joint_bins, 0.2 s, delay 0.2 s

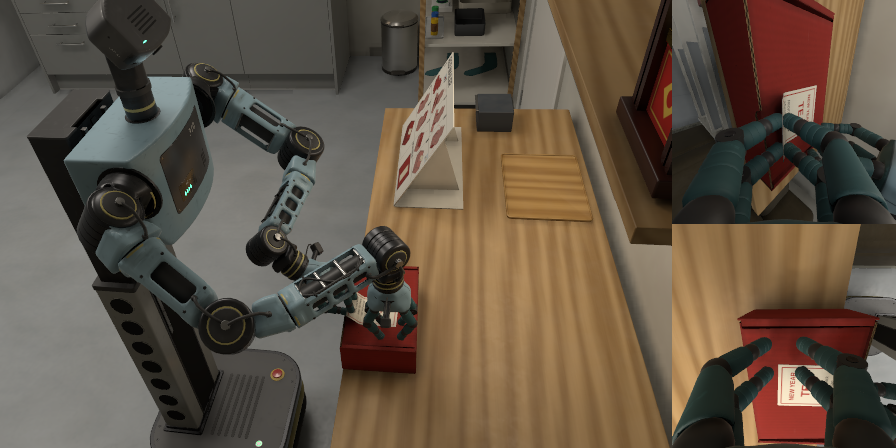R joints 55 27 -53 79 54 -99 -144, 549 -172 101, 3 1 -100, -100 -2 -3, 25, tips 19 -20 131, 19 21 132, -19 20 131, -19 -20 131. L joints 59 -2 -95 93 12 -92 -86, 454 -114 99, 73 -3 -69, 68 -4 73, 0, tips 19 5 130, 19 -7 130, -19 -6 131, -19 5 130. Torso joints 749. Base. Camera 622 -899 1033, -17 73 -66, 98 15 -8

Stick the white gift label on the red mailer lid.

128 128 128 127 128 129 127 56 128 128 128 128 128 128 128 128 128 128 128 128 130 128 127 129 125 127 129 0 128 128 128 128 128 128 128 128 128 128 128 128 128 128 128 128
